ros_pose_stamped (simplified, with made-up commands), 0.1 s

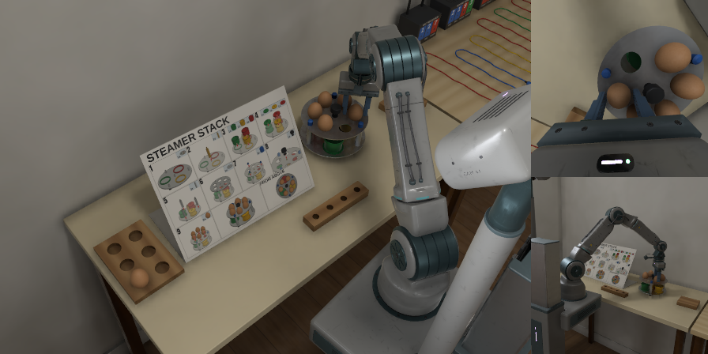R 496 -350 112, 0 -1 -100, 80 60 0, 48. Base. Camera -161 700 1187, 46 -48 -75, -72 -70 0
pose: {position: {x: 0.4962, y: -0.3498, z: 0.1125}, orientation: {x: 0.449, y: 0.893, z: -0.004, w: 0.004}}
gripper: {position: 0.0479}
base: {forward: 0.0000, left: 0.0000, turn_left: 0.000}

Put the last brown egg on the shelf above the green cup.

pose: {position: {x: 0.4963, y: -0.3498, z: 0.1284}, orientation: {x: 0.449, y: 0.893, z: -0.004, w: 0.004}}
